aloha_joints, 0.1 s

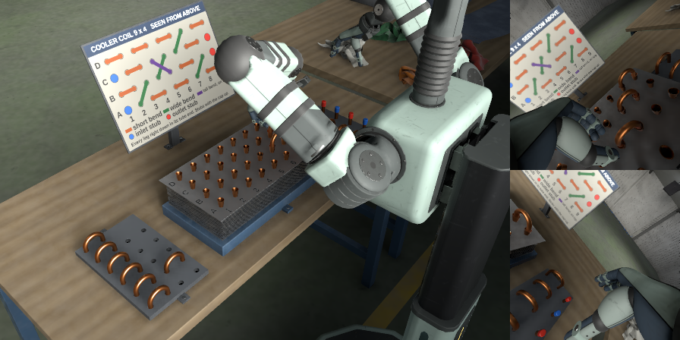R joints 140 -7 -61 116 -60 0 -15, 466 -380 1116, 0 1 -100, 100 1 0, 81, tips 13 -10 103, 18 89 104, 3 90 105, -11 90 102. L joints 128 14 62 116 53 7 13, 460 -5 1067, -11 -20 -97, -99 4 10, 18, tips 13 -4 104, 17 -34 97, 4 -35 94, -8 -27 57. Torso joints 803. Base. Camera -271 883 1838, 51 -59 -63, -75 -66 0
[2.235, 0.251, 1.084, 2.032, 0.920, 0.126, 0.230, 0.22, 0.013, -0.004, 0.104, 0.017, -0.034, 0.097, 0.004, -0.035, 0.094, -0.008, -0.027, 0.057, 2.446, -0.126, -1.058, 2.021, -1.051, -0.004, -0.269, 1.00, 0.013, -0.010, 0.103, 0.018, 0.089, 0.104, 0.003, 0.090, 0.105, -0.011, 0.090, 0.102, 0.803, 0.000, 0.000, 0.000]

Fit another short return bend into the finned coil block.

[2.290, 0.427, 1.032, 2.143, 0.901, 0.133, 0.141, 0.22, 0.013, -0.004, 0.104, 0.017, -0.034, 0.097, 0.004, -0.035, 0.095, -0.008, -0.027, 0.057, 2.446, -0.126, -1.058, 2.021, -1.051, -0.003, -0.269, 1.00, 0.013, -0.010, 0.103, 0.018, 0.089, 0.104, 0.003, 0.090, 0.105, -0.011, 0.090, 0.102, 0.803, 0.000, 0.000, 0.000]
